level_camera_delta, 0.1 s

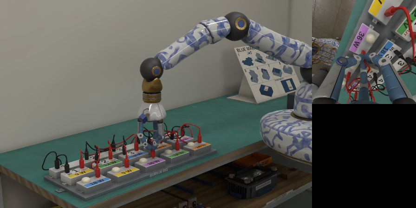R -21 521 1531, -1 100 -1, -68 0 73, 2, tips 0 -7 145, 8 4 147, -10 5 147. Base. Camera 599, 0 24 97, 100 2 0

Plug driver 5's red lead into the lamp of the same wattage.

R502517498500500499509t500514492i477487484m523488484 B500500500
